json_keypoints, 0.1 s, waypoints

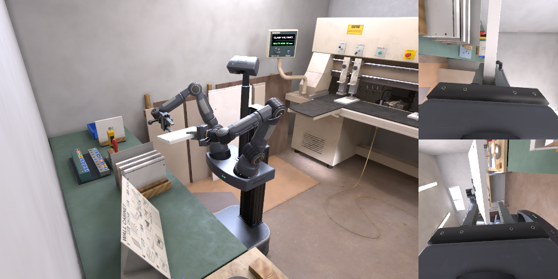R 421 -167 324, 0 99 -12, 0 -12 -99, 45. L 418 44 352, 42 -89 -19, 1 -21 98, 18. Base. Camera 1053 1188 946, -50 -75 -43, -83 56 -1
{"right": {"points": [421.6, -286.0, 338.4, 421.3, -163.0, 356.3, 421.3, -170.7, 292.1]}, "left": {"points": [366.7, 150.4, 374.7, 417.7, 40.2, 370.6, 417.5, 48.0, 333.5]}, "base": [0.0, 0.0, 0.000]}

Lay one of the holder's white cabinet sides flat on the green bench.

{"right": {"points": [421.7, -261.4, 351.7, 421.5, -140.6, 380.9, 421.3, -142.3, 316.3]}, "left": {"points": [357.6, 154.6, 359.9, 408.6, 45.6, 365.0, 408.5, 46.5, 344.5]}}
